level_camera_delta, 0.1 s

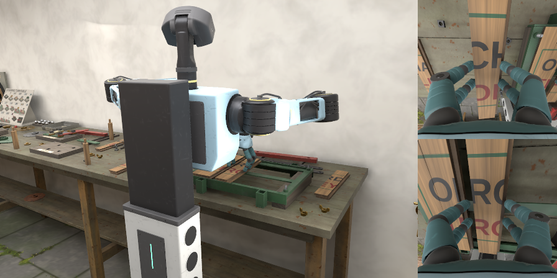R 106 459 1322, -10 99 7, 83 12 -54, 56, tips 19 -36 131, 19 36 131, -19 36 131, -19 -36 131. L -96 369 1528, 0 100 0, 84 0 -54, 38, tips 19 27 130, 19 -28 131, -19 -28 131, -19 27 131. Base. Camera 1357, -1 25 97, 100 4 0

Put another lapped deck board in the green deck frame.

R491498506503500505499t500500500i500500500m500500500r500499500 L500500500500500500486t500488497i500520494m500520494r500480494 B500500500
